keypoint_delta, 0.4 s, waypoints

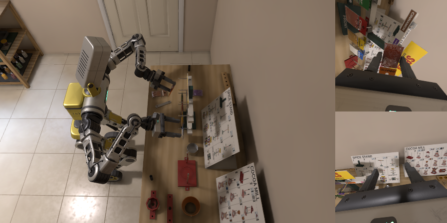R 12 978 539, 93 36 1, 5 -11 -99, 72. L -15 1109 893, 88 36 -31, 43 -88 19, 49. Base. Camera 1402, -3 84 54, 100 4 0

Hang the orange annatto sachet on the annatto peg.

L488526449507486544523459495 B500500500
